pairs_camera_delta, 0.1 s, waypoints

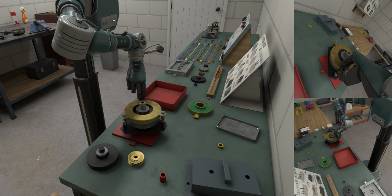R -24 -13 839, 2 86 51, 3 51 -86, 8, tips 15 35 124, 24 57 125, 6 58 125, -10 40 66, -21 39 59. Base. Camera 534, -2 -86 -51

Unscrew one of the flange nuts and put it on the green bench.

rotation rx=-0.3 ry=-5.8 rz=-3.9 grip=-8 thumb thumb_x=+1 thumb_y=+11 thumb_z=-3 index index_x=-1 index_y=-5 index_z=-2 middle middle_x=+0 middle_y=-4 middle_z=-2 ring ring_x=+0 ring_y=+0 ring_z=-3 little little_x=+1 little_y=+0 little_z=-3 | base forward=+0 left=+0 turn_left=+0.0
